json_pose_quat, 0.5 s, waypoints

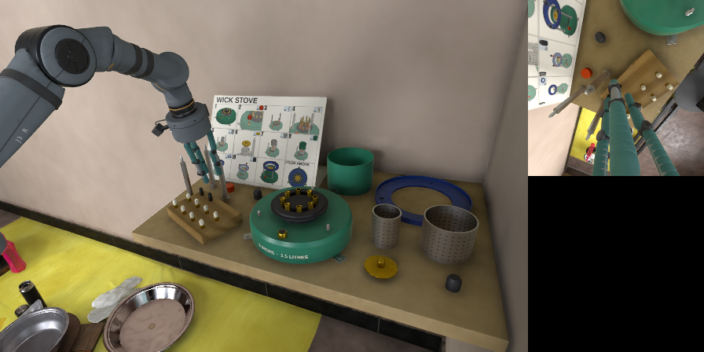R 744 3 131, 24 1 -97, -42 -90 -12, 35. Base. Camera 123 -539 523, 76 45 -46, 46 -88 -11
{"arm": {"position": [0.744, 0.003, 0.131], "rotation": [0.033, -0.968, 0.222, -0.115], "gripper": 0.035}, "base": [0.000, 0.000, 0.000]}

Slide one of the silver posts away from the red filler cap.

{"arm": {"position": [0.772, 0.005, 0.124], "rotation": [0.036, -0.967, 0.222, -0.118]}}
